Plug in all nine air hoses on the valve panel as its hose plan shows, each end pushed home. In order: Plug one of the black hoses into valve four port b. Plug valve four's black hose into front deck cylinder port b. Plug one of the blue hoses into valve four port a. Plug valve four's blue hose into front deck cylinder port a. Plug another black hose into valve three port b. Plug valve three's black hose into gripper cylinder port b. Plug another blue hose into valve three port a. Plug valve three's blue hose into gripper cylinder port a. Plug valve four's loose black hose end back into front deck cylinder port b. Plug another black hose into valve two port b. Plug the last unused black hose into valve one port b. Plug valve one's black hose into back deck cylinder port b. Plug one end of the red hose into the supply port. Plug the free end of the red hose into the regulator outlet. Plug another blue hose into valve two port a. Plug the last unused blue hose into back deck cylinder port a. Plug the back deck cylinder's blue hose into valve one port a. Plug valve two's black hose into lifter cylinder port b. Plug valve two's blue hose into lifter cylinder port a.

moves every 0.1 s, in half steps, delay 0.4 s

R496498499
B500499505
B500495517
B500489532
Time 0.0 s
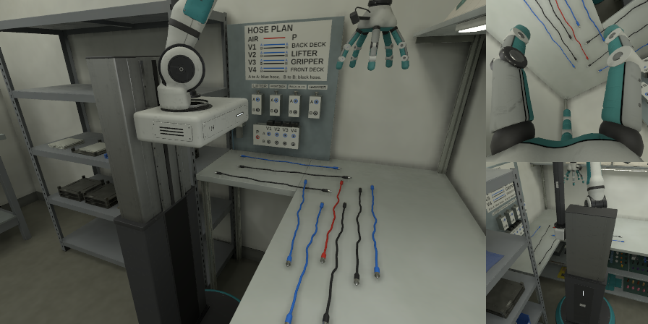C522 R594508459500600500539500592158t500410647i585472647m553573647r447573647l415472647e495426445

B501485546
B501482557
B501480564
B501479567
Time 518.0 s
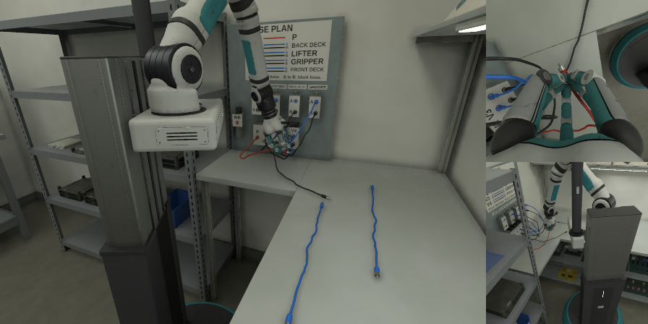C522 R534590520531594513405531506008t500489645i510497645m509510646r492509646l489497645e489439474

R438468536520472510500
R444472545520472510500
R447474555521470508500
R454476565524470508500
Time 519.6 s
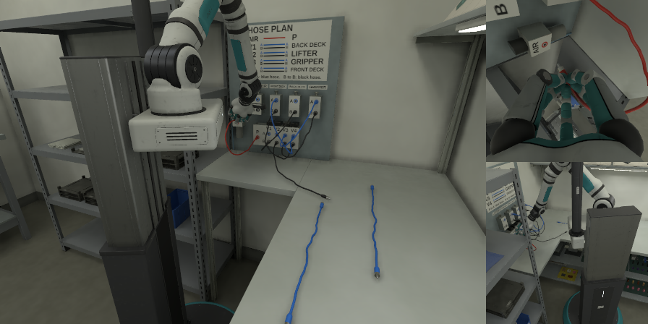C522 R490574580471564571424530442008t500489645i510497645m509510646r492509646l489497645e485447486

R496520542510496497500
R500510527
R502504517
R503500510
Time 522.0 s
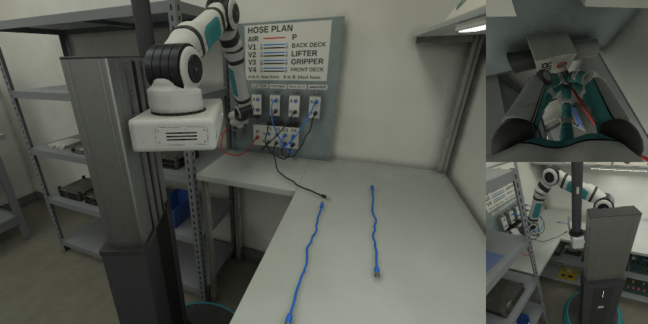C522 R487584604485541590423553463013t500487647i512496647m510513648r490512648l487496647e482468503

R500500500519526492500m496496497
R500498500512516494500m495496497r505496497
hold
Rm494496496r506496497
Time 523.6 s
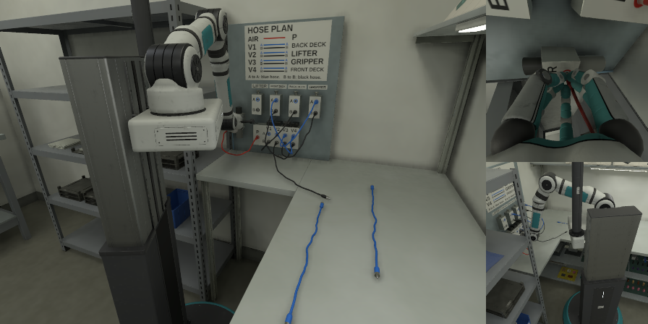C522 R489584606513523596422563495011t500487647i512496647m510509647r490510647l487496647e473475508

Rm502503502r498502502
R498498499
hold
Rm500503501r500501500
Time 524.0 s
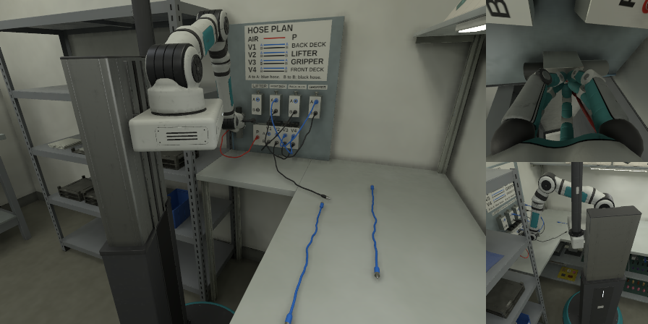C522 R490584608513523596423563495006t500487647i513495647m506508645r494508645l487495647e474475508

hold
hold
Rm500504502
hold
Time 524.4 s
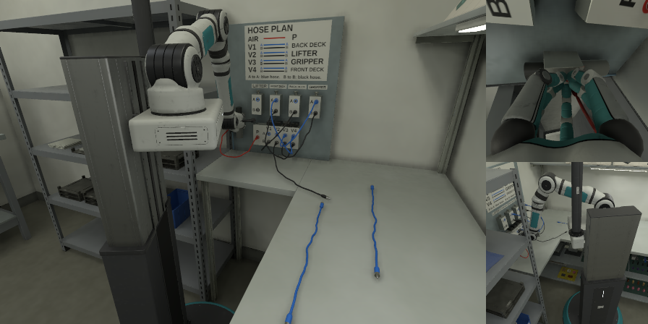C522 R490583608513523596423563496008t500487647i513495647m508509646r492509646l487495647e474475508

hold
Rm500505502
Rt500498500i502500499m502507502r499503500l498500499
R501496496t500494500i505499499m505511502r497506500l495499499
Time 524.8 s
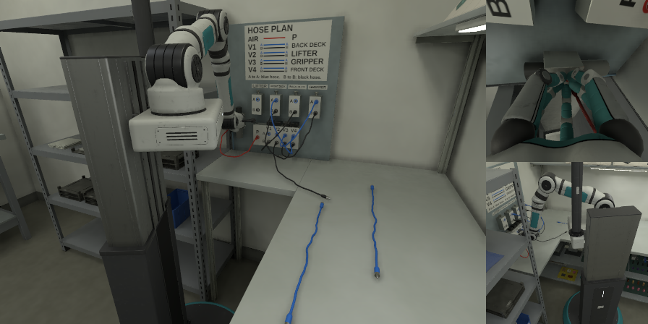C522 R490583608513523596423563496008t500487647i513495647m507509646r492510646l487496647e474475508

R502494494t500491500i508498500m508515502r495509501l492498500
R502494494t500489500i510497500m509517501r493510500l490497500
R500494493t500491500i510497500m507509499r494509500l491497500
R500496490m503502499r496505500
R498496489i504499500m500497499
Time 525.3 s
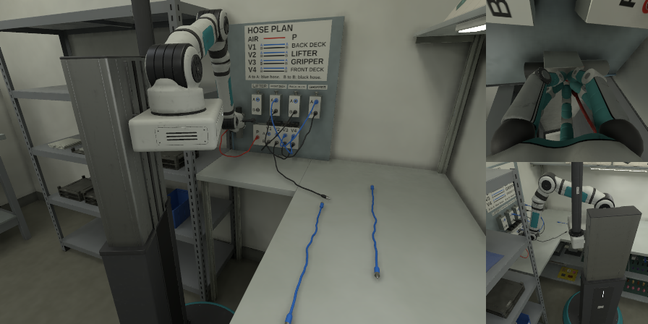C522 R490583607513523596423563495017t500484646i515495646m510514647r490512646l485495646e474474508

R496498489m499497500
R494500491
R495500494
R494502495
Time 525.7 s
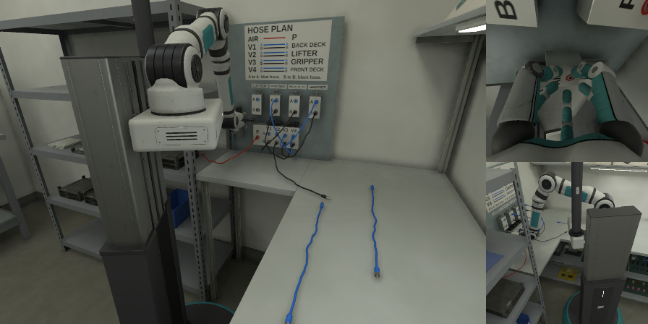C522 R490583606513523596423563495039t500473646i525492646m517525647r484522646l475492646e474473507

hold
hold
R497500488497496498500
R492502477492490494500
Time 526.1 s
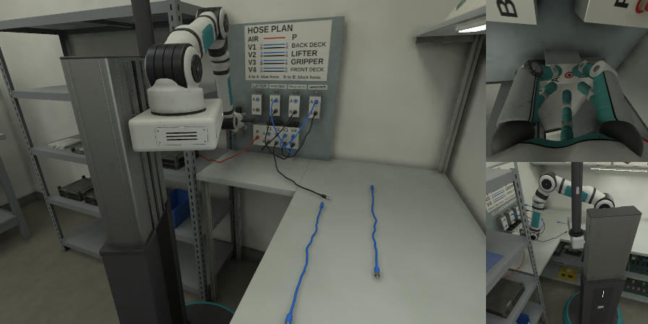C522 R490583605513523596423563496038t500473647i526492646m516522647r484522646l475492646e474473507

R488502469487486490500
R486504462484482488500
R481510458484476485500
R479512462482474484500
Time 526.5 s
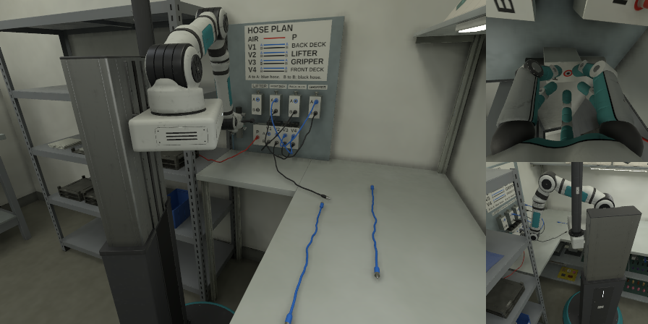C522 R488584603511525596424564492038t500473647i526492646m516522647r484522646l475492646e474472507

R475516469483474482500
R472518477488472483500
R470524483488470483500
R471526489490470483500
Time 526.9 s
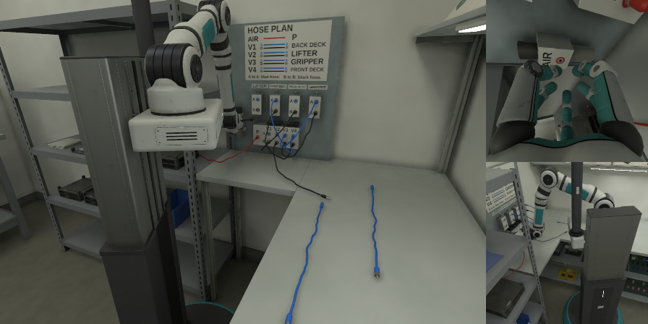C522 R484586595500536593433570473038t500473647i526492646m516522647r484522646l475492646e477467504

R472526491490472483500
R470526493492472481500
R470524497494470481500
R470526497496470482500
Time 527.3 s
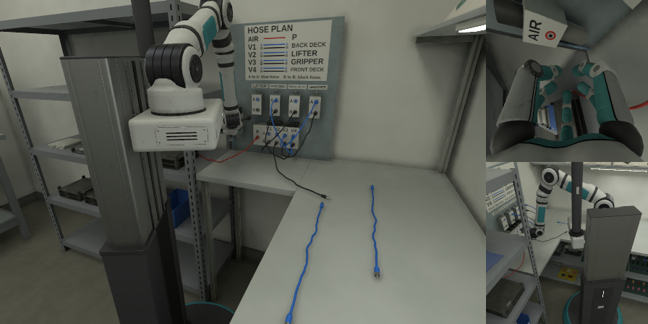C522 R478591590486546588451574454038t500473647i526492646m516522647r484522646l475492646e478467503

R471528499496470482500
R470528500496470482500
R470526503497470480500
R470526500497470480500
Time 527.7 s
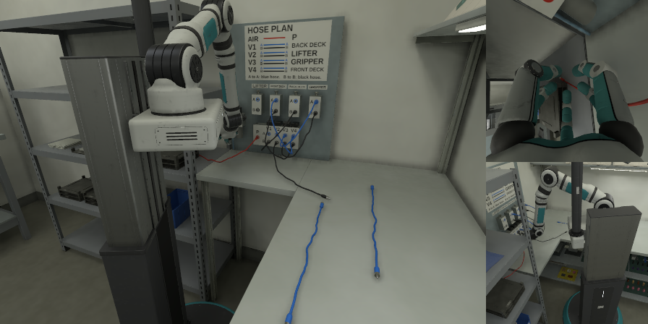C522 R471598589474553581474577441038t500473647i526492646m516522647r484522646l475492646e478469505

R472526501497472480500
R472526501499472482500
R470526500500470480500
R472524501500472480500
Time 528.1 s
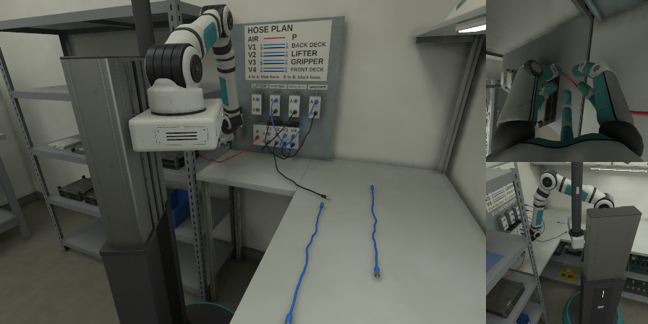C522 R464605590464559572500577436038t500473647i526492646m516522647r484522646l475492646e477473507

R477520500500476483500
R483514500501482488500
R488510499500486493500
R491506498501492496500
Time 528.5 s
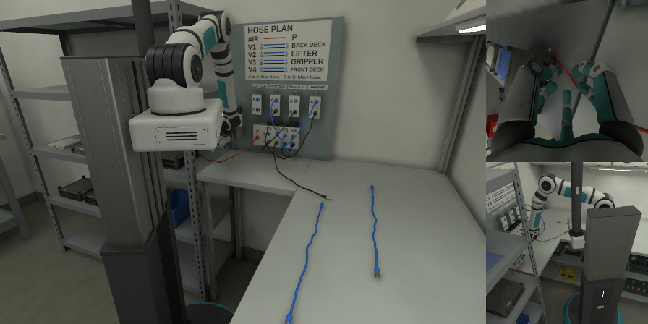C522 R458611590459566563526575439038t500473647i526492646m516522647r484522646l475492646e474477509

R494502498501496496500
hold
hold
hold
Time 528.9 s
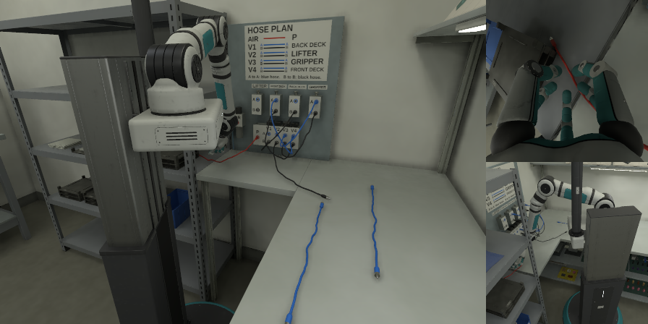C522 R454615590457569558540572444038t500473647i526492646m516522647r484522646l475492646e473480510

hold
hold
R501500498
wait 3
R491504506496498499500t500501500i499500500m499499500r501499500
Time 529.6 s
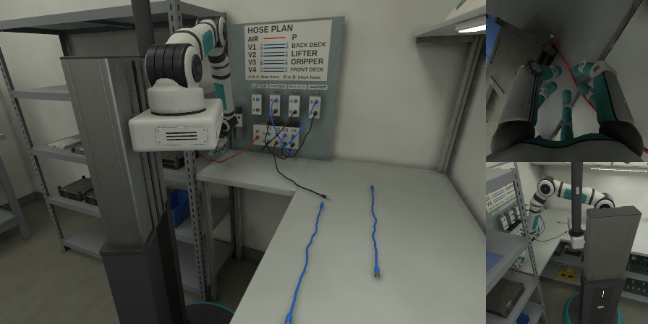C522 R454615590457570558542572444038t500473647i526492646m516522647r484522646l475492646e472480510

R480512517494498498500t500504499i494502498m496495498r504495498l505501498
R470520530492498494500t500501500i499500500m499499500r501499500l500500501
R463526537489498492500t500502499i498500499m498498499r501498499l502501499
R460532537489498492500t500499501i501499501m501501501r499502501l499500501
R462536534492500491500r499501501
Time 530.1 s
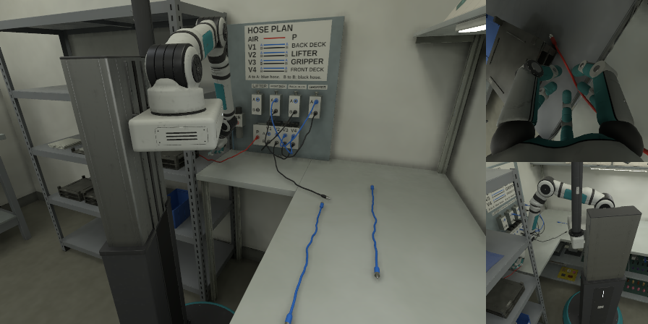C522 R453616592457571556542570443037t500473646i526492646m516522647r484522646l475492646e471481511

R476532522i501500501
R491524508500500497500
R497516500
R498510499t500502500i499501500m499498500r501499500l501500500
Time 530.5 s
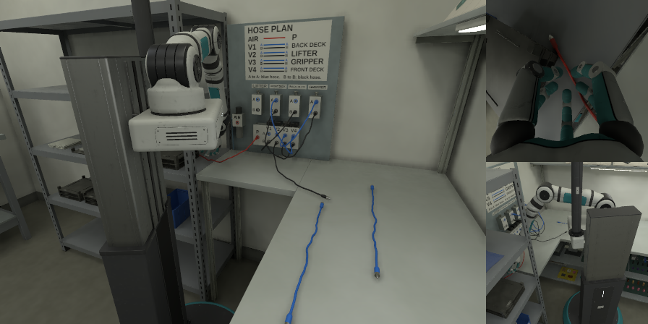C522 R444624600460577549547563439033t500475646i524492646m514520646r486520646l476492646e464490514

R503502502500502500500t500503499i497501499m498497499r502497499l503501499
R507502508500504500500t500507497i492502497m495494497r505494497l508502497
R509502514500506500500t500501499i499500500m500501500r501500500l501500500
R511498518500508500500t500499501m501502501r500502501
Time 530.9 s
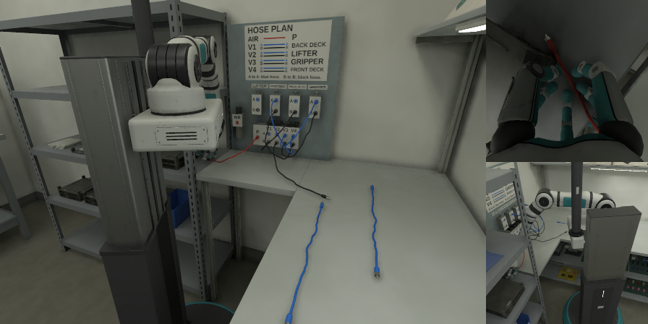C522 R442629602462579548548562438034t500474647i524492647m515520646r485520646l476492646e462494515

R513498522500510500500
R515498526500510500500r499502502
R515500526501510498500m502502502r499502502
R517502525501510498500m502502502
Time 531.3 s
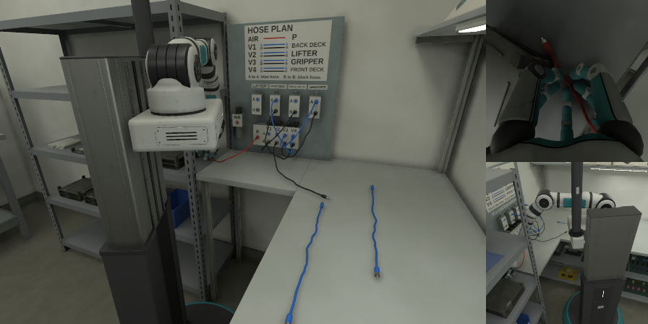C522 R443630605464579549546561436025t500479645i520493645m512516645r488516645l480493645e462496515

R513502520502508501500m502503502r500503501
R511502516502508501500r500504501
R506502509m503504502r500505501
R502502504
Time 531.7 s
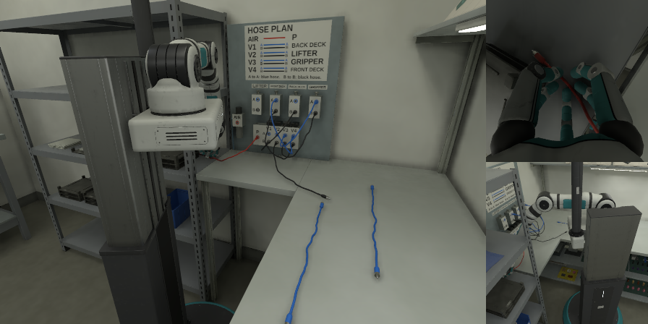C522 R447629611468579552541561432028t500477647i522493646m513517646r486517646l478493646e463500515

Rm504504502
Rr501505501
Rm504505501
Rm503505501
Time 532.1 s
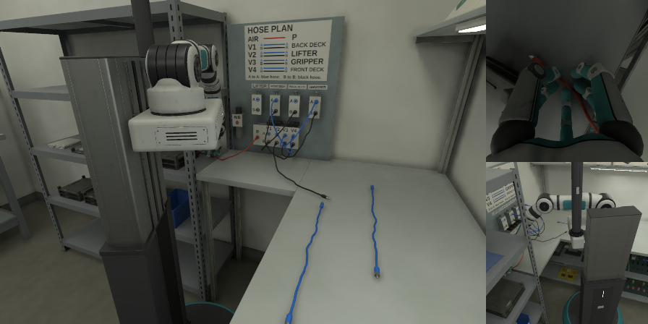C522 R449629615470579553538561431029t500477647i522493646m512517646r486517646l478493646e463501515

Rm503505502
hold
Rr501505502
hold
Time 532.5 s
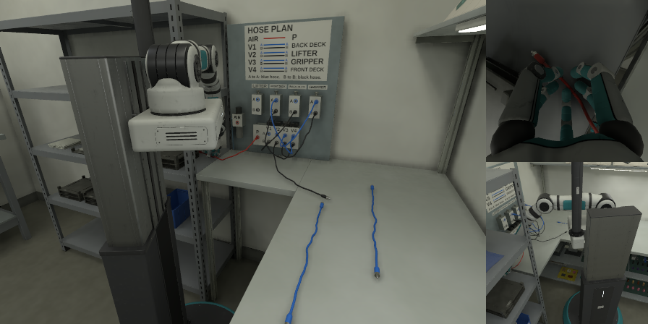C522 R449629615470579554538561431030t500477647i522493646m514518646r486518646l478493646e463502515

Rm503505503
hold
R501500496r501505501
R501496496
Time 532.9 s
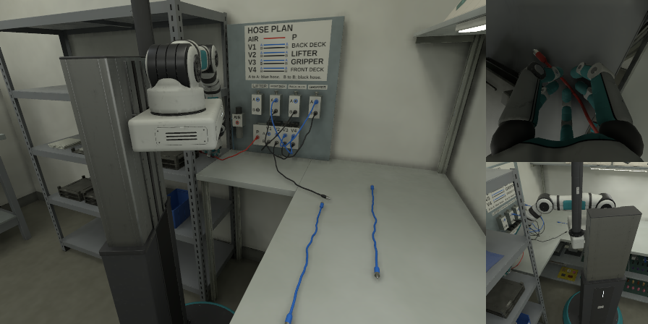C522 R449629615470579554538561431030t500477647i522493646m514519646r486518646l478493646e463501515

R498496503r501505501
R494498511502496501500
R492500521502494504500r500501501
R489500532502492504500m501502500
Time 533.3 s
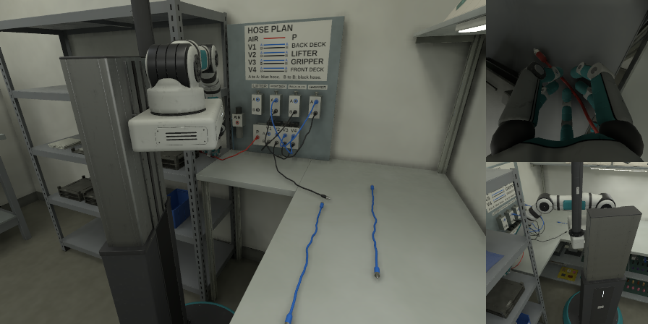C522 R449629615470579554538561431031t500477647i522493646m514519647r487520647l478493646e463501515

R487502535502490501500m500501500r499499501
R485502534503490500500r499499500
R486500529503494500500m500501500
R489500522501496498500m500501500r499500499
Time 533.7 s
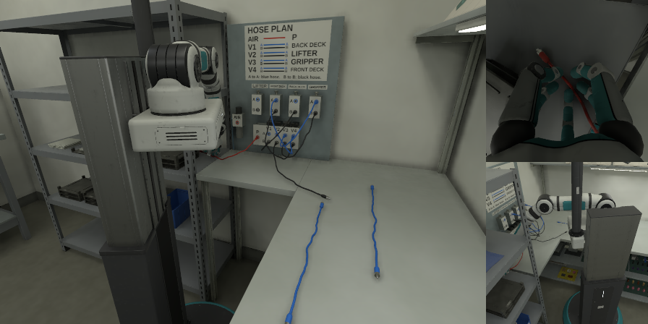C522 R447628619467578553539562432034t500477647i522493646m515521648r487522647l478493646e463506515

R493500512501496498500
R496498505m500501500
Rm501501500r499500500
Rr500499500
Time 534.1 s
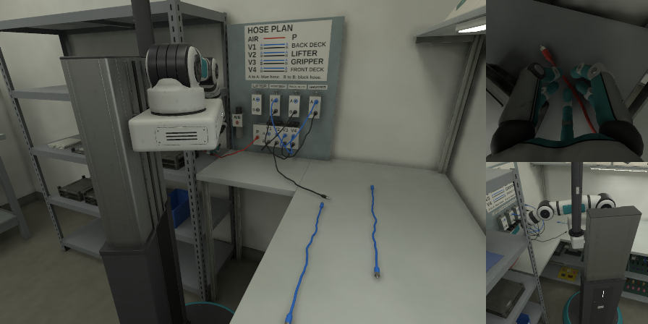C522 R444629627465578552543563435032t500477647i522493646m514520647r487520647l478493646e462515515

Rm501500500
hold
hold
Rm499499500
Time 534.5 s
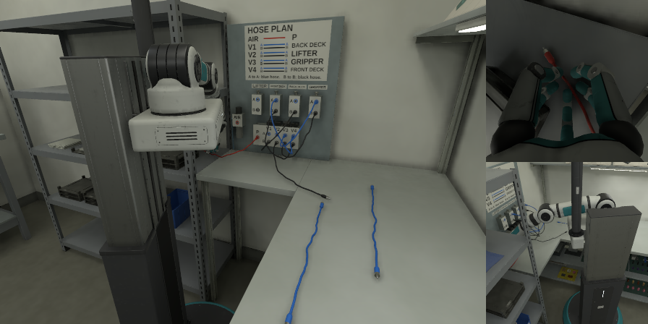C522 R444629628464578551545563436032t500477647i522493646m514520646r486520646l478493646e462517515

hold
R499496494
hold
hold
R501498496
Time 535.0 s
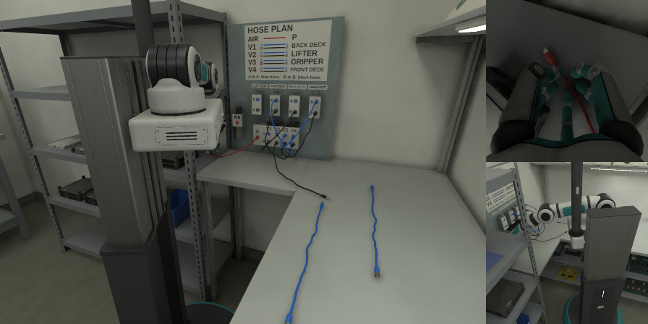C522 R444629628464578552545563436031t500477647i522493646m514519646r486519646l478493646e462517515

hold
Rt500503499i498501500m499498500r501498500l502501500
R499500492500496500500i497501499m498497499r502497499l503501499
R498502489t500501500i499500500m500499500r500499500l500500501
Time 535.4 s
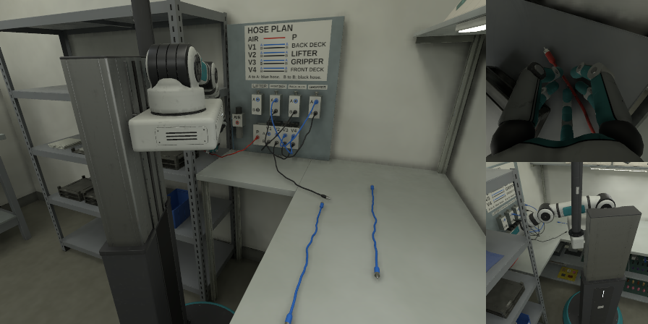C522 R443629628464578552545563436031t500477647i522493646m514519646r486519646l478493646e462516515

R500502490500496500500t500503500i497501500m498498500r502498500l502501500
R500500490500496500500t500504501i497501501m498497501r502497501l503501501
R502502491t500505500i496501501l505502500
Rt500505500i496502500m497497500r503497500l505501500
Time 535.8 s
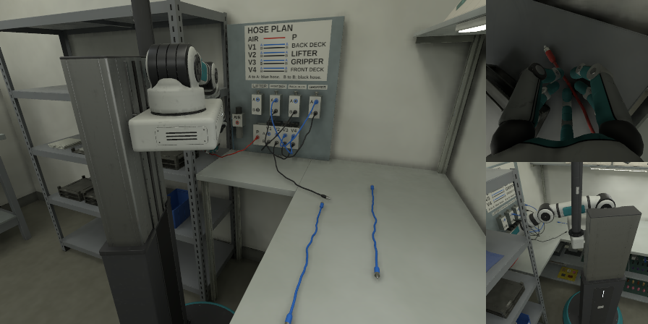C522 R443629627463578551546563437026t500479646i520493646m513517646r487517646l480493646e462517515

Rt500502500m498499500r502499500
Rt500504498i494502497m496496497r504496497l505502497
Rt500507496i491503495m494493495r506493495l509503495
hold
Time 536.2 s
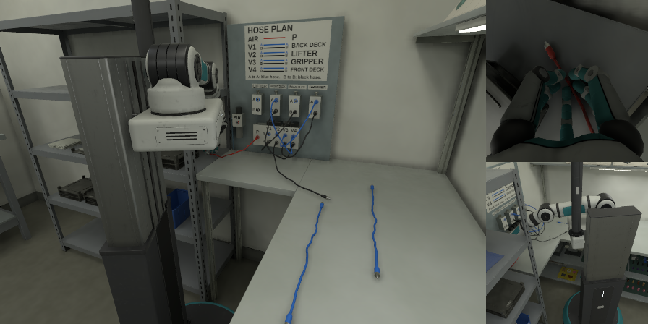C522 R443630626462578550547563438017t500484647i517494647m511513646r489513646l483495647e462517515

Ri494502497
Rt500498502i502499503m499502502r500502502l497499503
Rt500497502i503499502m500503501r500503501l496499502
Rt500501500i498501499m497498498r503498498l502501499
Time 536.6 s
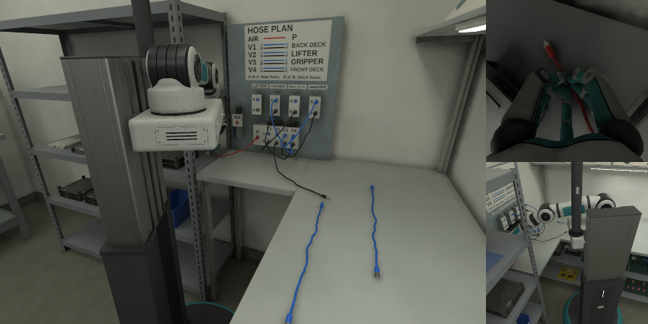C522 R443630626462578550547563438009t500489644i511497644m509510645r491510645l489496644e462517515

Rt500500501i500500501m498500501r502500501l500500501
R499498494t500501500i498500500m498499500r502499500l501500500
Rt500504498i494502497m495495497r505496497l505501498
R501496496t500500501i500500501m498499500r502499500l501500501
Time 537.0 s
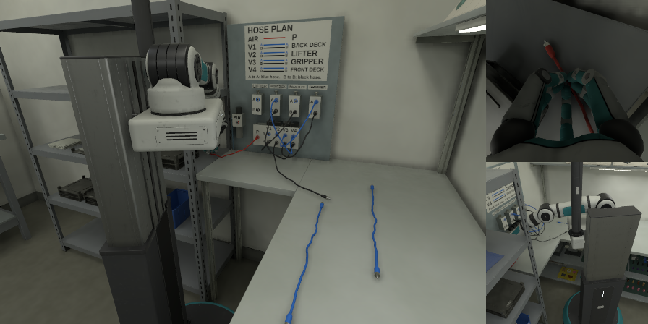C522 R443630626462578550547563438012t500487646i512496646m509511646r490511646l487496645e462517515

R502494494t500499500l500500501
R504492491t500499501i501499501r503500501
R508490486m497499500
R512492477498498499500m497499499
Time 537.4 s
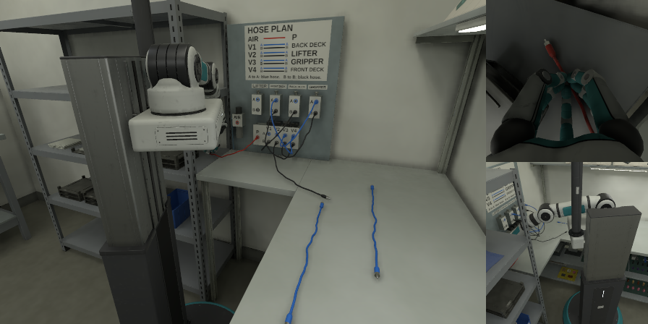C522 R443630626462578550547563438010t500488646i511497646m509510646r491510646l489496645e462517515

R521490466497496498500m496499499r503499499
R527488457495496496500m496499498r504499498
R534488448494494495500
R538486439494492495500m495499498
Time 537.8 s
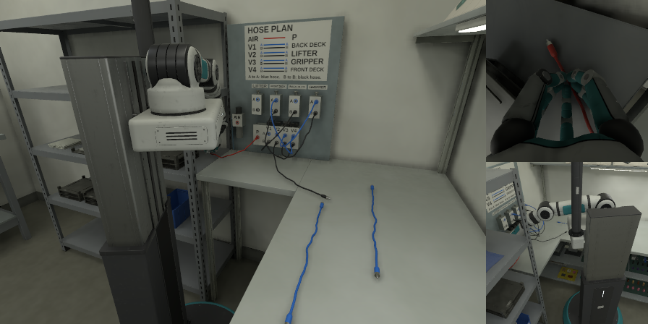C522 R445629624462578550547562438012t500487647i512496647m509511648r491511648l488496647e463512515

R531486431495492496500m495499498r504499498
R521490428494492498500
R508494426494492498500r505498498
R493496425497490498500m494498498
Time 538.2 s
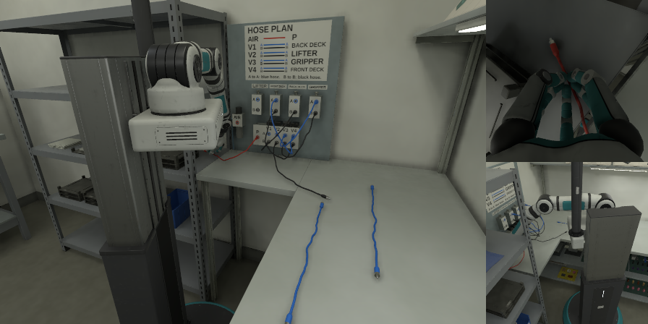C522 R453627613463581545552558437011t500487647i512496647m509511647r491511647l488496647e467501515

R485498426497488498500
R479500427497490498500m494498497r506498498
R472502434497490498500
R466506445498490499500m494499497r506498497
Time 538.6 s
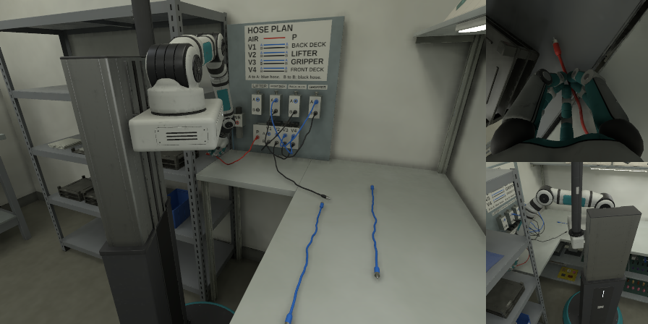C522 R455625597462583540557555439011t500487647i512496647m509511647r491511647l488496647e470489513

R471508469498492499500m493499497
R478506489r506499497
R488504499500498500500
R496502499r507499497
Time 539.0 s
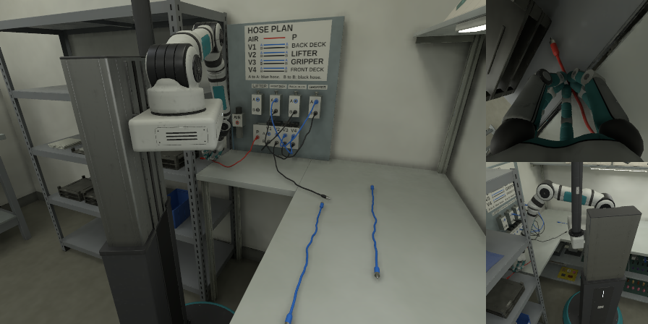C522 R449626583461585536563553443010t500487647i512496647m509510647r491510647l488496647e468483512

R498498499m493499497
Rm492499497
R500498497
Rr508499498
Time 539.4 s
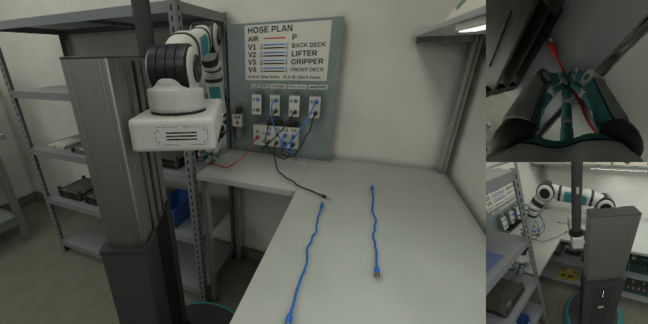C522 R446628582460585535564553444010t500487647i512496647m509510647r491510647l488496647e466484512

hold
hold
Rr508498497
Rm491498497
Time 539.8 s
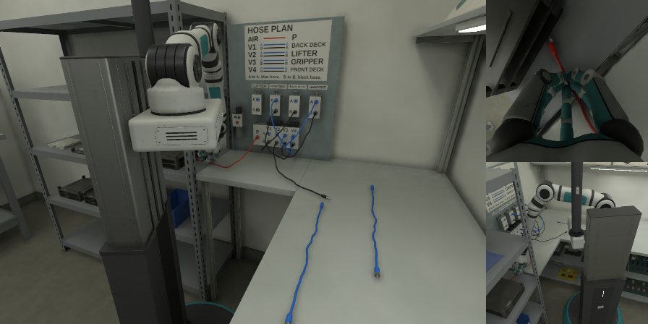C522 R446628582460585535564553444011t500487647i512496647m508510647r491511647l488496647e466484512

Rr508498497
hold
hold
R498500499t500497500i503500500m492501497r507501497l497499500
Rt500494500i506498500m495504497r505504497l494498500
